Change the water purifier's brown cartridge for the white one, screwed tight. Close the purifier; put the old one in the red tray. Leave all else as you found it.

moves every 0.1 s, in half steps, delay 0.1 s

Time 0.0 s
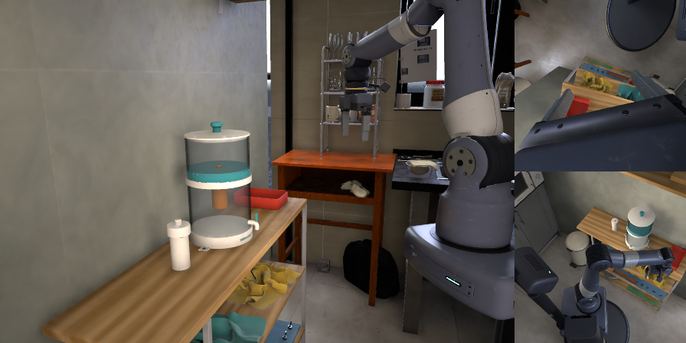C514 R572547538500600500525500403110e604458467

hold
R500494498
R500480498e500482500
R500464500e500464500
R500456500e500456500
R500458500e500458500
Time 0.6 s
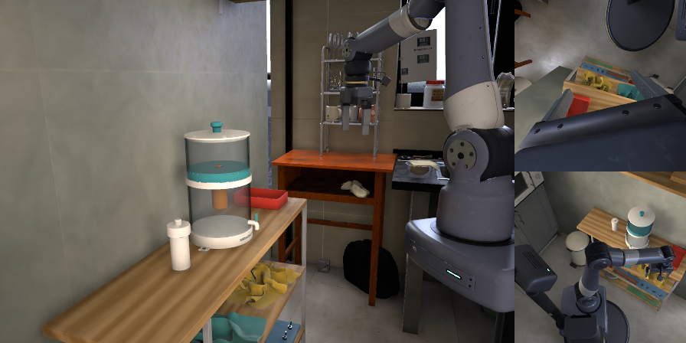C514 R572542538500600500525500403110e605454466

R498466500e500460502
R498482500e500476502
hold
hold
hold
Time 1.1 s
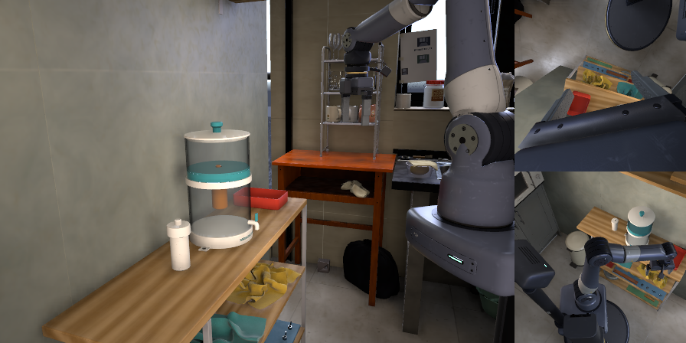C514 R572536538500600500525500403110e604446467

hold
R484494492500504500460
R461490484500508500460
R434484475500512500460
R413480470500516500464
R400476464500518502500
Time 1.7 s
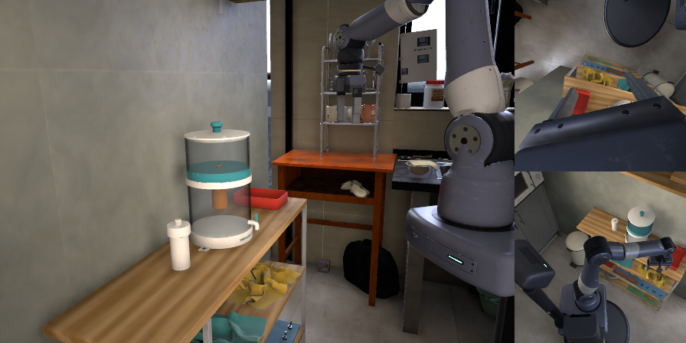C514 R562533534500600500518500402082e601447466

R396476463500518502500
R394476463500520500500
R394478463500520500500
R394478461500520502500
R392478460498520501500
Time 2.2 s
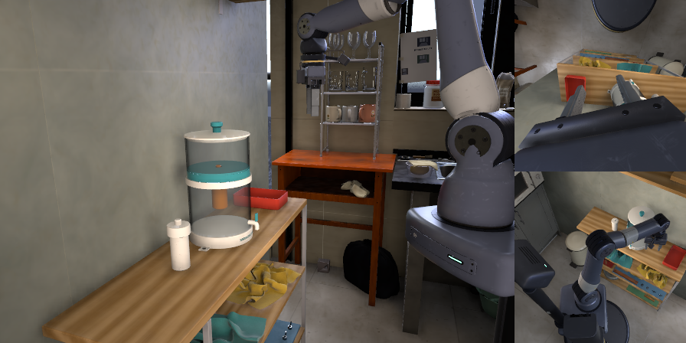C514 R536528526501600501502501400060e593449467

R394480463498518501500
R390482462500520502500
R391484460500520500500
R392486460500520500500
R392488462500520502500
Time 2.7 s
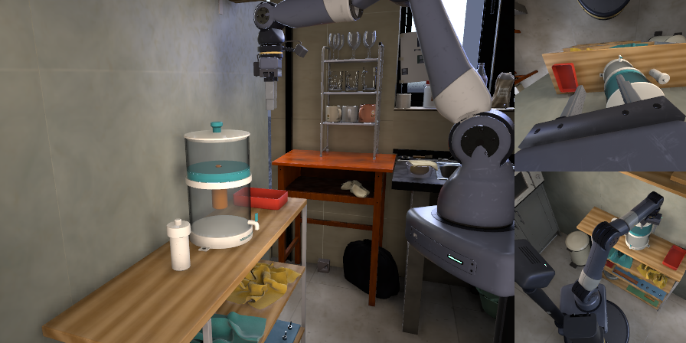C514 R507522515501600500483500401060e577455470

R396490463500518502500
R400494464500518502500
R409496467500516502500
R432496475500512500500
R457496483500508500500
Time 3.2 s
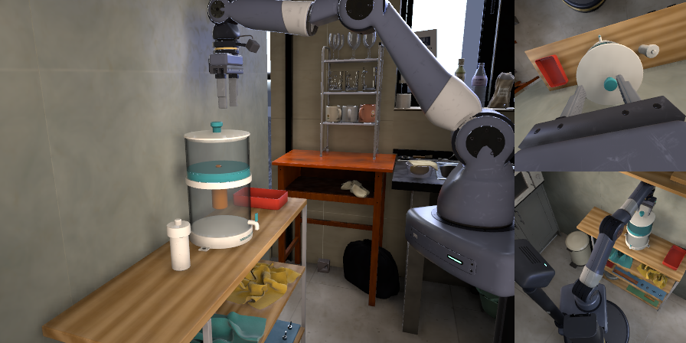C514 R477520505500600500465500406060e553473472

R479498493
R494498499500502502500
hold
hold
hold
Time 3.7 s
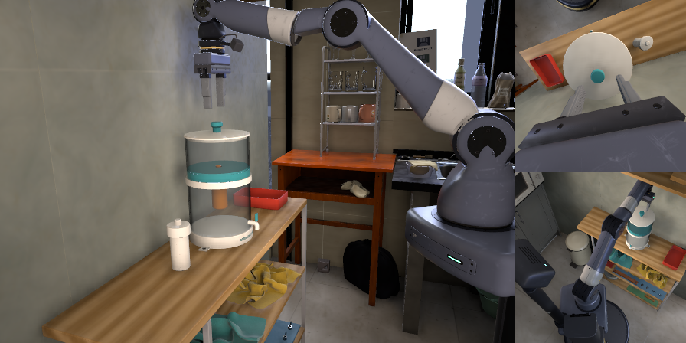C514 R473520503500600500462500407060e550476472

hold
R504498499
R504496499
hold
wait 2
R503518503500500500490
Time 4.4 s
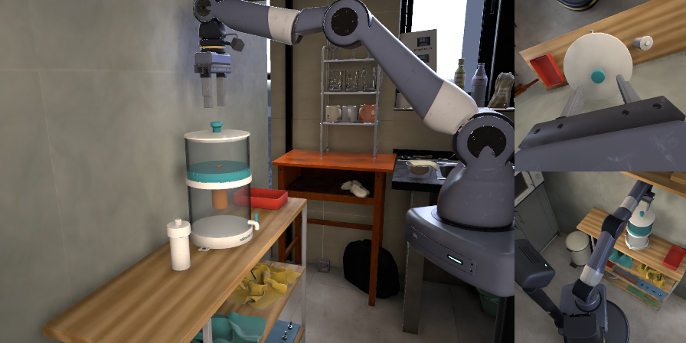C514 R473520503500600500462500407060e550475472

R505536505
R507548506
R505550503
R503546503
R504538501
